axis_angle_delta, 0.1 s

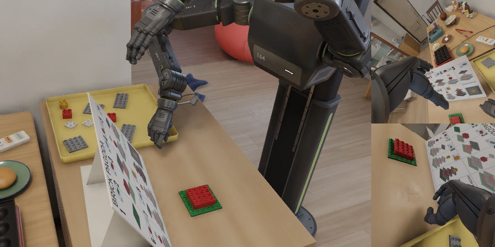R 468 -109 52, -1 0 -100, 84 54 -1, 12, tips 14 22 91, 14 56 91, 5 36 62, -8 34 55, -18 33 50. L 565 -63 412, 0 0 -100, -100 0 0, 81, tips 13 10 103, 18 -89 104, 3 -90 105, -11 -90 102, -24 -88 86. Base. Camera 1047 652 828, -53 -61 -58, -79 61 8

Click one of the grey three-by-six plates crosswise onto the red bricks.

right position: -1.0 -6.0 0.1; rotation: -0.06 0.01 -1.00 11.8; gripper: 1.2; thumb: 0.0 0.0 0.0; index: 0.0 0.0 0.0; middle: 0.0 0.0 0.0; ring: 0.0 0.0 0.0; little: 0.0 0.0 -0.1
left position: 0.0 0.0 0.0; rotation: -0.93 -0.31 0.18 0.1
base: 0.0 0.0 0.0
